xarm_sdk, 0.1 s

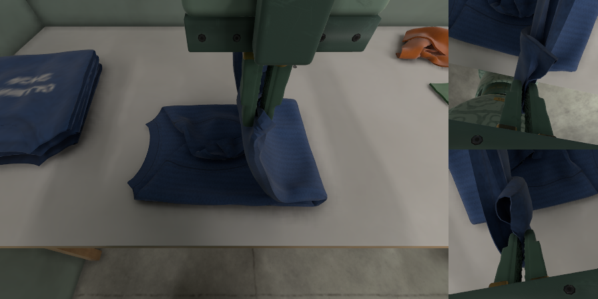R 595 -32 1017, 0 0 -100, 0 100 0, 6. L 383 -33 1022, 0 0 -100, 0 -100 0, 6. Base. Head 0 54. Camera 234 0 1164, 58 0 -81, 0 -100 0
right.set_servo_cartesian([595.5, -31.8, 1017.0, -179.8, -0.2, -179.7])
right.set_gripper_position(44)
left.set_servo_cartesian([382.7, -33.4, 1021.7, 180.0, -0.2, 0.0])
left.set_gripper_position(47)
base.move(0.0, 0.0, 0.0)
head.move(-0.1, 54.3)

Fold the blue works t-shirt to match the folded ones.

right.set_servo_cartesian([595.4, -16.6, 1003.4, -179.8, 0.5, -179.7])
right.set_gripper_position(26)
left.set_servo_cartesian([383.7, -18.1, 1008.4, 179.1, -0.1, 0.0])
left.set_gripper_position(34)
base.move(0.0, 0.1, 0.0)
head.move(-0.1, 54.4)
